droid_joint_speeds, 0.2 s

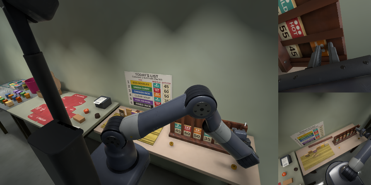R joints 70 70 68 88 70 -46, 455 -471 150, 95 14 -27, 27 5 96, 19. Torso joints 528. Base. Camera -293 -367 764, 75 48 -46, 49 -87 -11

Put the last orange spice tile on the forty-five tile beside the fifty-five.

[0.00, 0.27, -0.13, 0.05, 0.00, -0.15, 0.82, 0.000, 0.000, 0.000, 0.00]
